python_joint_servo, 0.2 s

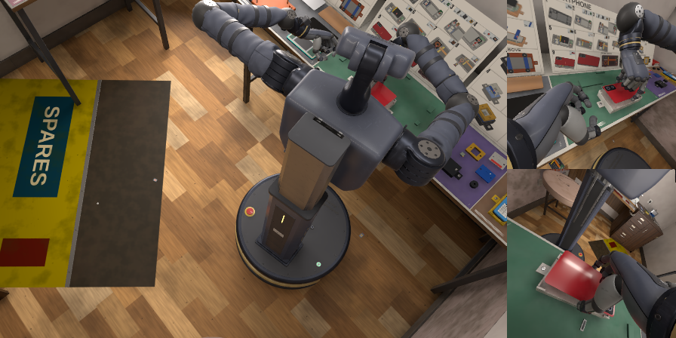R joints 72 7 -80 77 107 -100 -94, 415 31 858, -2 -5 -100, -97 23 1, 50, tips 15 2 124, 15 90 125, 6 45 63, -11 43 56, -22 42 51. L joints 43 84 -69 116 140 -31 -17, 399 218 881, -28 -72 -63, -93 37 0, 9, tips 18 -30 107, 18 -64 108, 6 -43 74, -10 -40 66, -21 -39 60. Torso joints 642. Base. Camera -596 -141 2164, 33 22 -92, 62 -79 4
right.servo_j([1.248, 0.131, -1.390, 1.337, 1.873, -1.752, -1.643])
right.gripper.move(0.050)
right.move_thumb(0.015, 0.002, 0.124)
right.move_index(0.015, 0.090, 0.125)
right.move_middle(0.006, 0.045, 0.063)
right.move_ring(-0.011, 0.043, 0.056)
right.move_little(-0.022, 0.042, 0.051)
left.servo_j([0.748, 1.463, -1.203, 2.023, 2.439, -0.544, -0.297])
left.gripper.move(0.009)
left.move_thumb(0.018, -0.030, 0.107)
left.move_index(0.018, -0.064, 0.108)
left.move_middle(0.006, -0.043, 0.074)
left.move_ring(-0.010, -0.040, 0.066)
left.move_little(-0.021, -0.039, 0.060)
torso.move(0.642)
base.move(0.000, 0.000, 0.000)

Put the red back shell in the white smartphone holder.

right.servo_j([1.257, 0.125, -1.405, 1.333, 1.880, -1.758, -1.654])
right.gripper.move(0.035)
right.move_thumb(0.015, 0.011, 0.124)
right.move_index(0.016, 0.081, 0.126)
right.move_middle(0.006, 0.045, 0.064)
right.move_little(-0.021, 0.041, 0.052)
left.servo_j([0.750, 1.464, -1.202, 2.024, 2.439, -0.545, -0.294])
left.move_index(0.017, -0.064, 0.108)
left.move_middle(0.006, -0.043, 0.075)
left.move_little(-0.021, -0.039, 0.059)
torso.move(0.641)
